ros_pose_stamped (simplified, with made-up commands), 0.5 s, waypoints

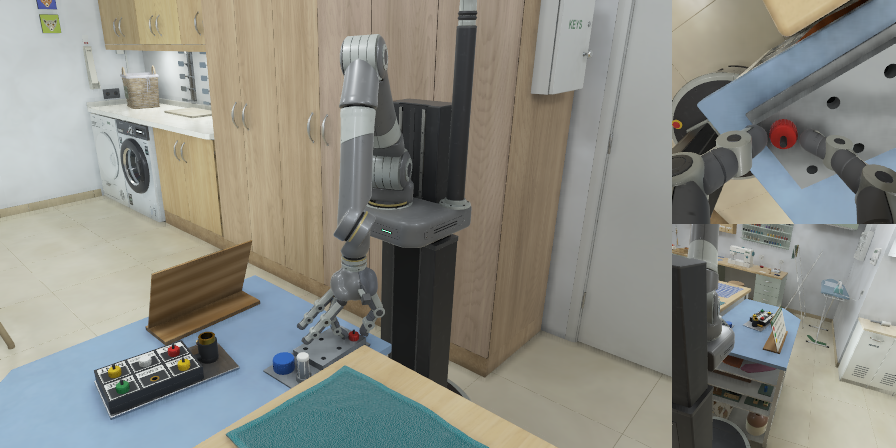R 396 190 49, -2 -3 -100, 86 -51 0, 29, tips 0 -27 175, 30 122 159, 0 25 178, -30 125 157. Base. Camera 1181 979 737, -64 -69 -34, -73 68 -1
pose: {position: {x: 0.3956, y: 0.1902, z: 0.0488}, orientation: {x: 0.869, y: 0.494, z: -0.015, w: 0.008}}
gripper: {position: 0.0286}
thumb: {thumb_x: 0.0000, thumb_y: -0.0273, thumb_z: 0.1752}
index: {index_x: 0.0303, index_y: 0.1223, index_z: 0.1592}
middle: {middle_x: 0.0000, middle_y: 0.0246, middle_z: 0.1777}
ring: {ring_x: -0.0303, ring_y: 0.1246, ring_z: 0.1570}
base: {forward: 0.0000, left: 0.0000, turn_left: 0.000}

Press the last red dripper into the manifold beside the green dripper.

pose: {position: {x: 0.3957, y: 0.1904, z: 0.0465}, orientation: {x: 0.869, y: 0.494, z: -0.014, w: 0.009}}
gripper: {position: 0.0074}
thumb: {thumb_x: 0.0000, thumb_y: -0.0225, thumb_z: 0.1757}
index: {index_x: 0.0303, index_y: 0.1241, index_z: 0.1575}
middle: {middle_x: 0.0000, middle_y: 0.0170, middle_z: 0.1767}
ring: {ring_x: -0.0303, ring_y: 0.1239, ring_z: 0.1574}
base: {forward: 0.0001, left: 0.0000, turn_left: 0.000}
